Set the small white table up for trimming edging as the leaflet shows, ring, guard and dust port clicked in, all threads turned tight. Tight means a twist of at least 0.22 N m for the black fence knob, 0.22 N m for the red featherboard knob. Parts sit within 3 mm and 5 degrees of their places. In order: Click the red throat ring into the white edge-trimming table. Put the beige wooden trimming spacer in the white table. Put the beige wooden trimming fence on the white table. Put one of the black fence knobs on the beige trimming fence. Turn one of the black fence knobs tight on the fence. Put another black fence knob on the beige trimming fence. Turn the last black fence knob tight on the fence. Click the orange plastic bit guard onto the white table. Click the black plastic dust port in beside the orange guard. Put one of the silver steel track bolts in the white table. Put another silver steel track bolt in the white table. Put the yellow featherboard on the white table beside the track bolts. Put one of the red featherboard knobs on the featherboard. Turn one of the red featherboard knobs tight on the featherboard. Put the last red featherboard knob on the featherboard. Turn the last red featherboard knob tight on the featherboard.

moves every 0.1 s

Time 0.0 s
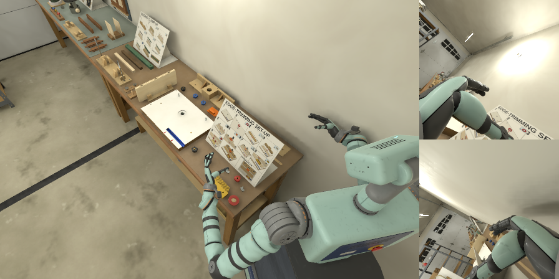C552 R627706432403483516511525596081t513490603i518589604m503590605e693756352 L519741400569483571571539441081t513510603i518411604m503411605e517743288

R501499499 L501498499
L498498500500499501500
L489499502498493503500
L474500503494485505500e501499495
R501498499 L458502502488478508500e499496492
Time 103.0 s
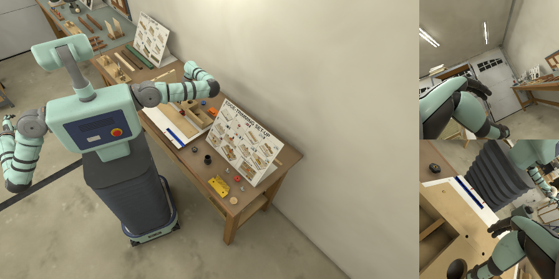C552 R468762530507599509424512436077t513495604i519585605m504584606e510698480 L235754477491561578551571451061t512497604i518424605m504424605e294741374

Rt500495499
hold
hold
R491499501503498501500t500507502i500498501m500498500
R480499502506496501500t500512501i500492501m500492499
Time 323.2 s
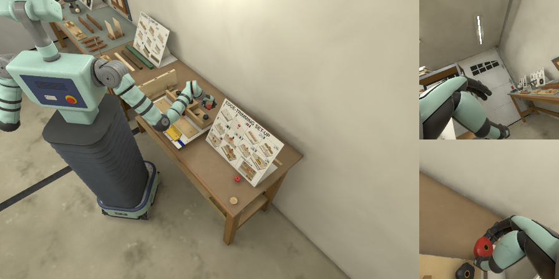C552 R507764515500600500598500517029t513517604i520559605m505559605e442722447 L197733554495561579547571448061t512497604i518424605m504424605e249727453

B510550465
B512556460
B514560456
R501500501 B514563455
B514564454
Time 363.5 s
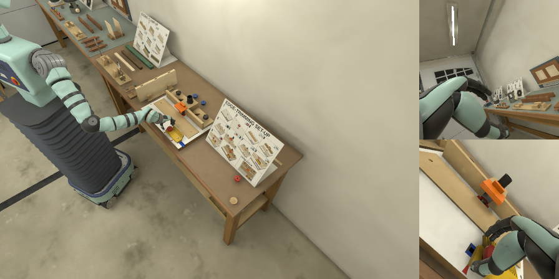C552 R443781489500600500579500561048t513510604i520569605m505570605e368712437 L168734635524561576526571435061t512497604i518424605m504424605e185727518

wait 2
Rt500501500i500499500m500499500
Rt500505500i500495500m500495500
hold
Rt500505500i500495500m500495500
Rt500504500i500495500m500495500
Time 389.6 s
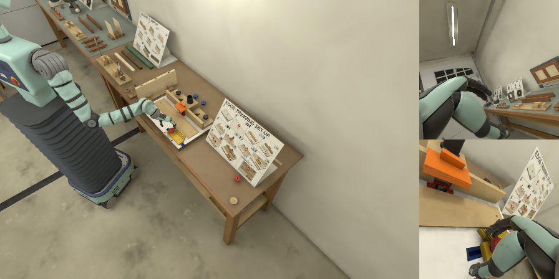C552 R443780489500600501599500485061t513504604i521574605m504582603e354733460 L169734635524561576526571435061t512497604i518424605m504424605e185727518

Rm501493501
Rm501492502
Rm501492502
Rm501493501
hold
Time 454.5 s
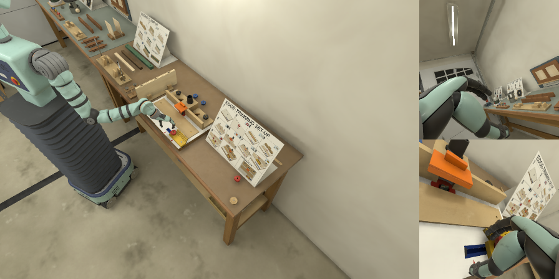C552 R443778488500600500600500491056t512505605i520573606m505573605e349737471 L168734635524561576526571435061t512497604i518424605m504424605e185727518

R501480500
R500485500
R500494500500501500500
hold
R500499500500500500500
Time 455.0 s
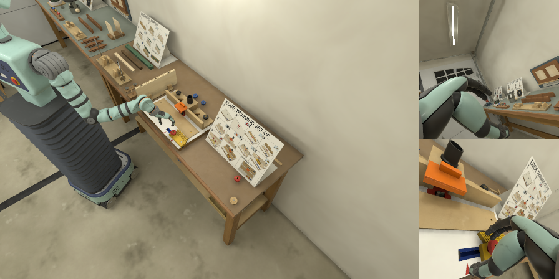C552 R443773488500600500600500490056t513505605i520573606m505573605e349737471 L168734635524561576526571435061t512497604i518424605m504424605e185727518

R500499500
hold
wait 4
R501499501500496500500m500499500
R501499501500491500500t500504500i500496500m500496500
R500499500500486500500
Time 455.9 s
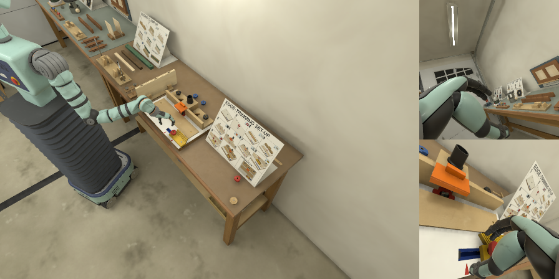C552 R443773489500600500600500499052t513507605i520571606m505571605e349737469 L168734635524561576526571435061t512497604i518424605m504424605e185727518

R500499500500483500500t500502500i499500500m500498500
R500499500500483500500t501514499i499494500m500493499
R500499500500483500500t500502500i500499500m500498500
R500500500501483500500t501512499i500492499m500494499
R501500500501484500500t500494500i500502499m500503500
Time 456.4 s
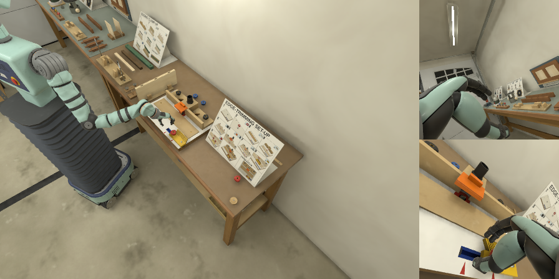C552 R443773488501600500595500531037t513516604i520566605m505565605e352733458 L168734635524561576526571435061t512497604i518424605m504424605e185727518

R501503500500488500500
R500507500500492501500i500504500
R500511501
R500512501
R500511501
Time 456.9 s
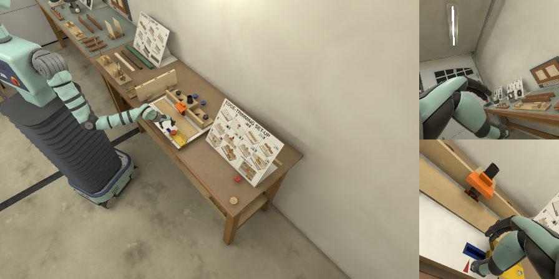C552 R443779488500600500591500541048t513509605i520569605m505569605e353732455 L168734635524561576526571435061t512497604i518424605m504424605e185727518

R500508501
hold
hold
hold
R500499501500499500500t500506500i500495500m500495500
hold
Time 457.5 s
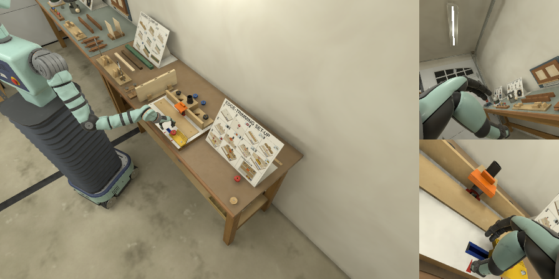C552 R443780488500600500591500541046t513510605i520568605m505568605e353732455 L168734635524561576526571435061t512497604i518424605m504424605e185727518

Rt500506500i500495500m500495500
Rt500505500i500495500m500495500
R501499500t500504500i500496500m500495500
Rt500504500i500496500m500495500
Rt500504500i500496500m500495500
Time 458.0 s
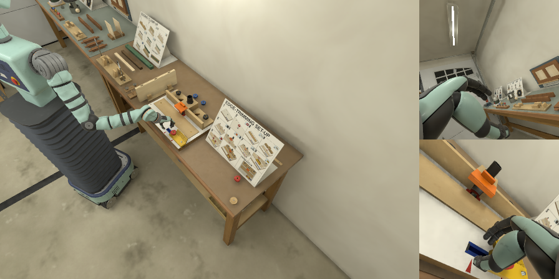C552 R443781488500600500591500542030t513518605i520561605m505560605e354732455 L168734635524561576526571435061t512497604i518424605m504424605e185727518

Rt499504500i500496500m500495500
Rt499504500i500496500m500495500
Rt500505500i500496500m500495500
Rt500505500i500496500m500495500
Rt500505500i500496500m500495500
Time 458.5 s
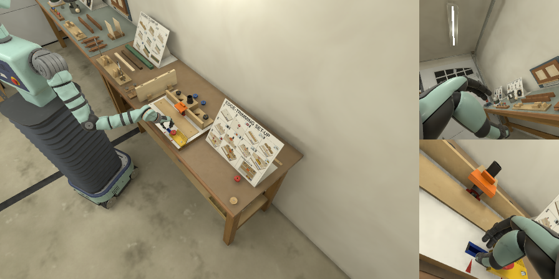C552 R443780488500600500591500542017t513524605i520555605m505553605e354732455 L168734635524561576526571435061t512497604i518424605m504424605e185727518

Rt500505500i500496500m500495500
Rt500505500i500496500m500495500
Rt500505500i500496500m500495500
Rt500505500i500495500m500495500
Rt500505500i500495500m500495500
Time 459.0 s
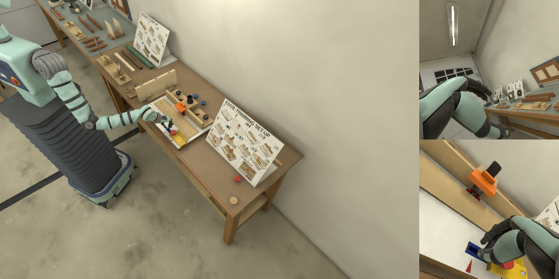C552 R443781488500600500591500542003t513531605i520549605m505545605e354732455 L168734635524561576526571435061t512497604i518424605m504424605e185727518

Rt500505500i500495500
Rt500505500i500495500
Rt500505498i500498499m500497499
Rt501517493i498492497m499492496
Rt501518492m499492495
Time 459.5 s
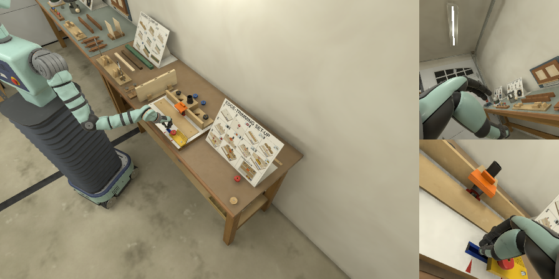C552 R443781488500600500591500542000t513537604i520543605m505541605e354732455 L168734635524561576526571435061t512497604i518424605m504424605e185727518

Rt501511496i499495498m499495497
R500499501500507500500t500502499i500498499m500499499
R500499501500518500500
R500499501500525500500i500499500m500499500
R500499501499527500500
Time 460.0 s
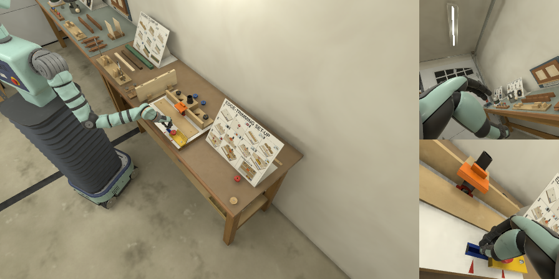C552 R443781488500600500597500525000t513537604i520543605m505541605e351735462 L168734634524561576526571435061t512497604i518424605m504424605e185727518

R499499501499527500500
R499499501499528500500i499498499e496505525
R500499501499522499500m501498499e500502513
R501499501499510499500
hold
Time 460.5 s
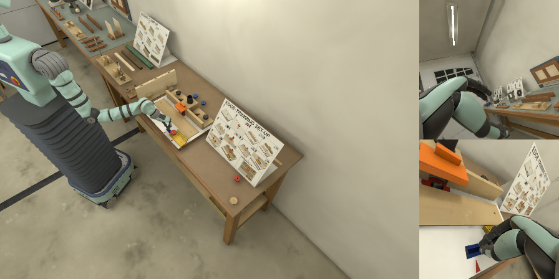C552 R443781488500600500598500480000t513537604i520544605m505541605e349737472 L168734635524561576526571434061t512497604i518424605m504424605e185727518

Rm499499499
R500499500500500500500
Rt499500500i500501500m499502500
Rt499487502i501512502m501514502
Rt499473501i501523501m501523501
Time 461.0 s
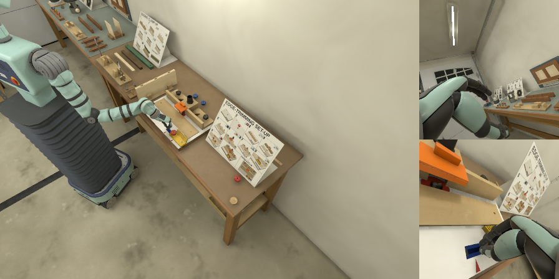C552 R443781488500600500598500480000t513535604i520547606m505545606e349737472 L168734635524561576526571435061t512497604i518424605m504424605e185727518

Rt500470500i500523500m501524500
Ri499519499m500520499
Rm500512499
hold
hold
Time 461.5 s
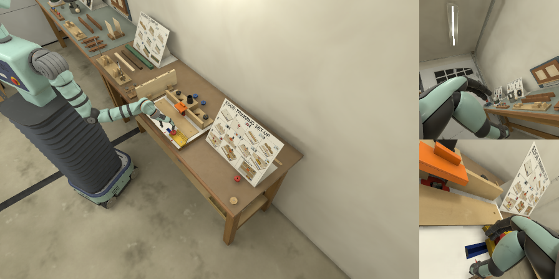C552 R443781488500600500598500480054t513506605i520572606m506573606e349737472 L168734635524561576526571435061t512497604i518424605m504424605e185727518

hold
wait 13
R500496500
R500491500
R501486501
R501481501
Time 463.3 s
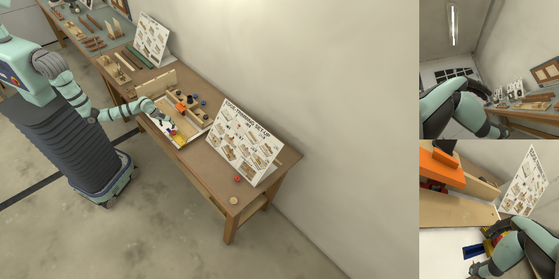C552 R443777488500600500598500480056t513505604i520573606m506574605e349737472 L168734635524561576526571435061t512497604i518424605m504424605e185727518

R500483500
R500491500
hold
hold
hold
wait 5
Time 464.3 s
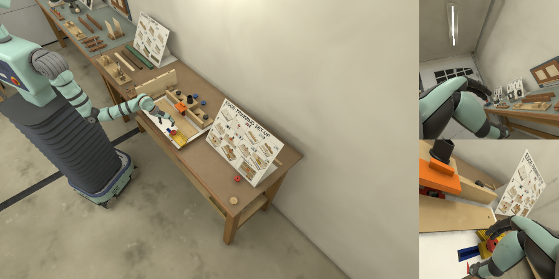C552 R443773488500600500598500480056t513505604i520573606m506574605e349737473 L168734635524561576526571435061t512497604i518424605m504424605e185727518

R506499494t500502500i500502500
R513499486t500508500i500499500m500497500
R517500480t500502500i500500499m500498500
R520500477t500505500m500498500
R517503481t500498500i500499500
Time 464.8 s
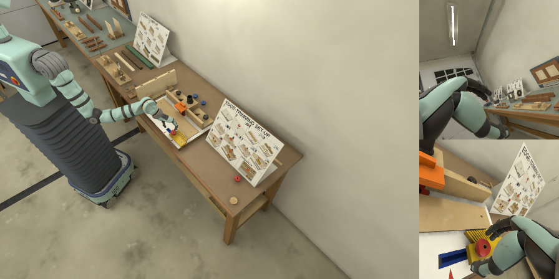C552 R450773480500600500598500480051t513509604i520573605m506572605e355735469 L168734635524561576526571435061t512497604i518424605m504424605e185727518

R511507487
R505510494
R501512498i500499500
R500511500
R500508501
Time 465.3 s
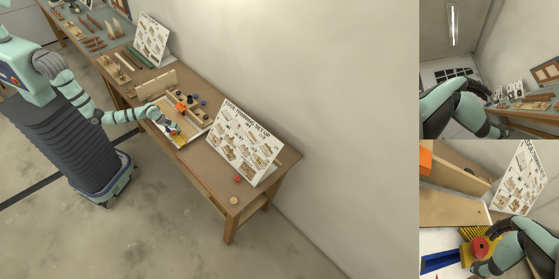C552 R453779476500600500598500480052t513508604i520572606m506572605e357734467 L168734635524561576526571435061t512497604i518424605m504424605e185727518

R500504501
hold
hold
hold
Rt500505500i500495500m500495500
hold
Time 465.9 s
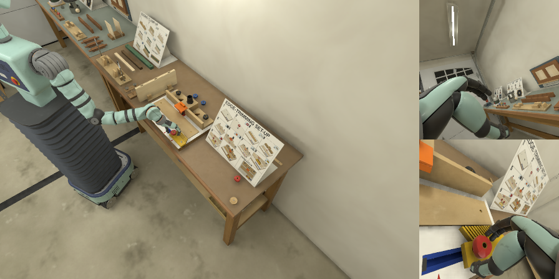C552 R453781476500600500598500480047t513509604i520569605m506569605e357734467 L168734635524561576526571435061t512497604i518424605m504424605e185727518

Rt500505500i500495500m500495500
Rt500504500i500495500m500495500
Rt500504500i500495500m500495500
Rt500504500i500495500m500495500
Rt500504500i500494500m500495500
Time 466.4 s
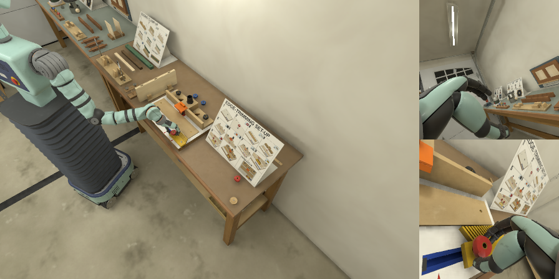C552 R453781476500600500598500480034t513515605i520562606m505562605e357734467 L168734635524561576526571435061t512497604i518424605m504424605e185727518

Rt500504500i500495500m500495500
Rt500499500i500499500m500495500
Rm500494500
Rt500502500i500497500m500499500
Rt501516497i499492498m500495498
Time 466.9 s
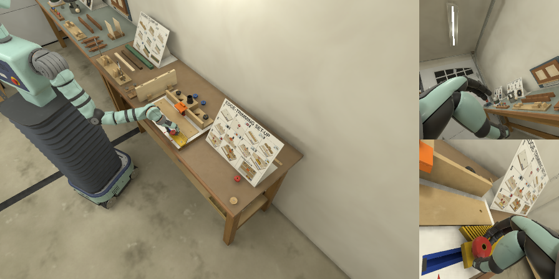C552 R453781476500600500598500480031t513514605i520560606m505556606e357734467 L168734635524561576526571435061t512497604i518424605m504424605e185727518

Rt502525493i499488497m499492496
Rt502525493i499488497m499490496
Rt502525493i498486497m499489496
Ri498485496
hold
Rt503526492
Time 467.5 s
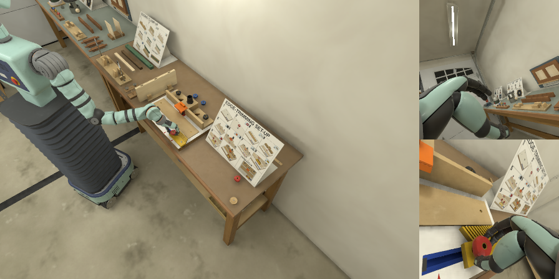C552 R453781477500600500598500480027t512518604i520559606m504556605e357734467 L168734635524561576526571435061t512497604i518424605m504424605e185727518

Rt503527491m500489495
R498499503i498484495m500488495
R494499507t503528491
R491498510t503528490
R489498513t503529490
R488499515i497483495m500487495
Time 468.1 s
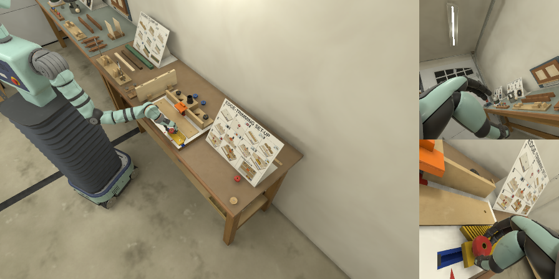C552 R449781481500600500598500480027t512518604i521559606m505556605e354735469 L169734635524561576526571435061t512497604i518424605m504424605e185727518

R488499515t504530489m500487494
R489499514t504531489i497482494
R491499511m500486494
R493499508t504532488
R495499506m499486494
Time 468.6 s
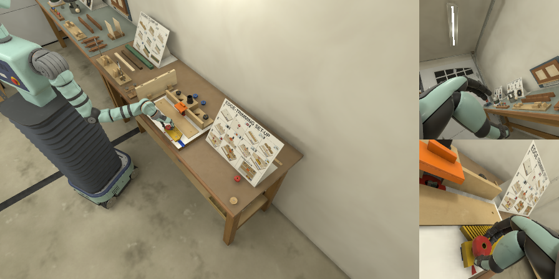C552 R444781487500600500598500480027t512518604i520559606m506556605e349737473 L168734635524561576526571435061t512497604i518424605m504424605e185727518

R497499504
hold
hold
hold
R500499501500512500500
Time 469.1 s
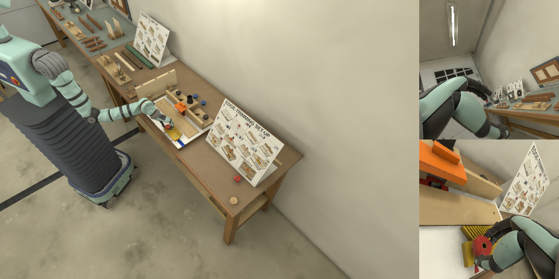C552 R443781488500600500598500480027t512518604i520559606m505556605e349737473 L169734635524561576526571435061t512497604i518424605m504424605e185727518

R500499501500523500500e502501527
R499499501500527501500
R500499501500526500500
R500499501499517500500
hold
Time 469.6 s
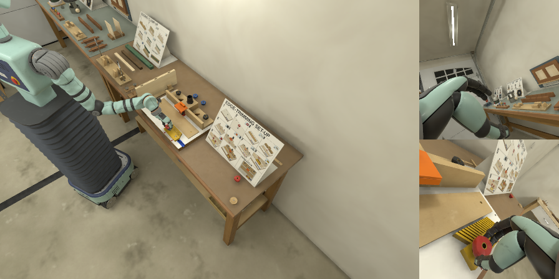C552 R443781488500600500581500442027t512518604i520559606m505556605e350737487 L168734635524561576526571434061t512497604i518424605m504424605e185727518

hold
hold
R500499500500512500500
R501499500500523500500
R501499501500527500500
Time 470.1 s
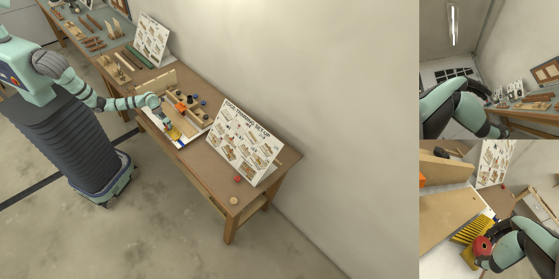C552 R443781488500600500567500426026t512518604i520559606m505556605e353736493 L168734635524561576526571435061t512497604i518424605m504424605e185727518

R500499501500528500500
R500499500499528500500
R501499500499526500500
R501498500500516500500
R501498500500506500500
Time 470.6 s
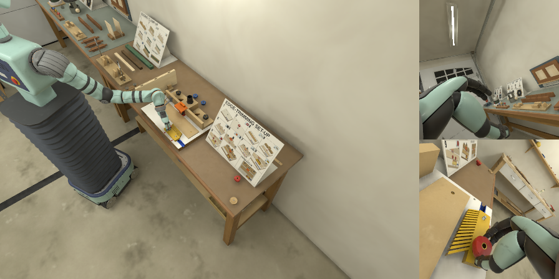C552 R443781488500600500532500405026t512518604i520559606m505556605e361730505 L169734635524561576526571434061t512497604i518424605m504424605e185727518

R500499500
hold
R500499500500502500500e502500498
R501499500500512500500
R501499499500522500500
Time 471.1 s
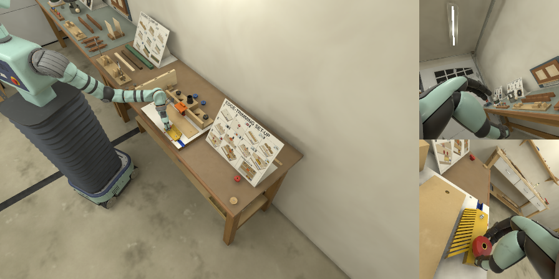C552 R443781488500600500524500403026t512518604i520559605m505556605e363729506 L168734635524561576526571435061t512497604i518424605m504424605e185727518

R501499500500527500500
R501499500500528500500
R500499500500527500500
R500499500500525501500t506532488i497481494
R500498500500516501500
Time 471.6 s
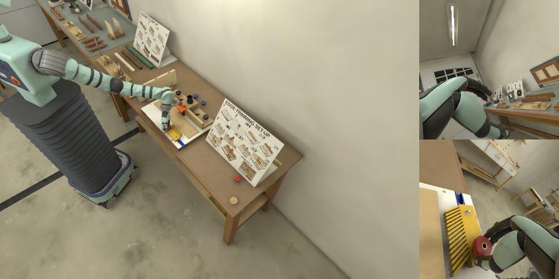C552 R443781488500600500472500404027t512518604i519559605m505556605e377718511 L169734635524561576526571434061t512497604i518424605m504424605e185727518

hold
R500498499500501500500
hold
hold
hold
hold
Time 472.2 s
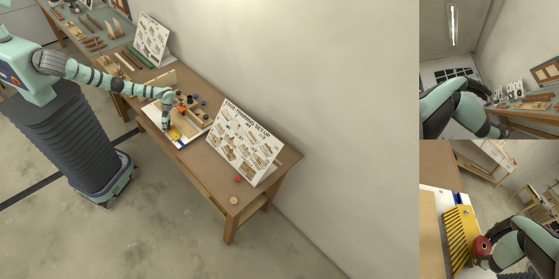C552 R443781488500600500470500405027t513518605i519559606m505555605e378717511 L169734635524561576526571434061t512497604i518424605m504424605e185727518

R500498498
hold
hold
hold
R499498499500509500500t503532488i499481494m500487495
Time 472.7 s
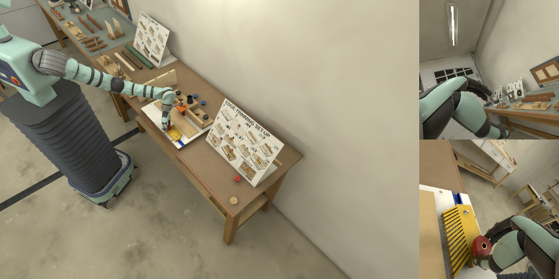C552 R443781488500600500468500405027t513518605i519559606m505555605e378717511 L169734635524561576526571434061t512497604i518424605m504424605e185727518

R499498499500516500500
R500498500499512500500
hold
hold
hold
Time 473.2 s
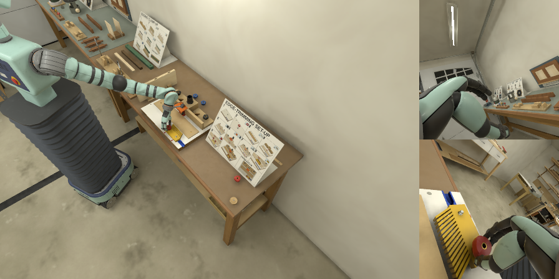C552 R443781488500600500455500411026t512518604i520559606m505555605e383713510 L169734635524561576526571434061t512497604i518424605m504424605e185727518

Rt502517496i499490498m500493498
Rt499500500i500499500m500499500
Rt500499500i500501500m500501500
Rt500499500i500502500m500502500
Rt500499500i500502500
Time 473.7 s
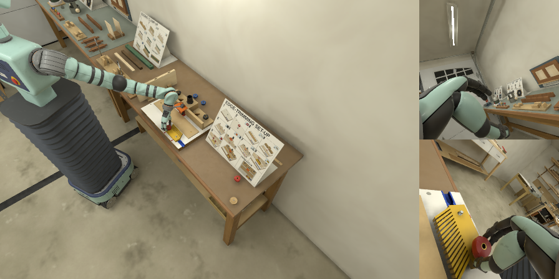C552 R443780488500600500455500411032t512515605i521561606m505558606e383713510 L169734635524561576526571434061t512497604i518424605m504424605e185727518

Rt500498500i500503500m500503500
Rt501494499i499507499m500509499
Rt501494499i499508499m500510499
Rt501496500i500505500
Ri500502500
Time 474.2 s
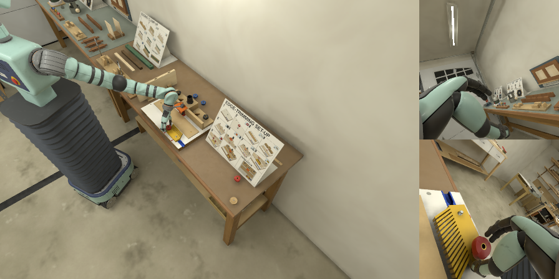C552 R443780488500600500455500411046t513510604i520569605m505567605e383713510 L169734635524561576526571434061t512497604i518424605m504424605e185727518

hold
Rt500501500
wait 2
R500500498500478500500
R500500498501457500500
R499498500500449500500e448542489
R498498501500448499500
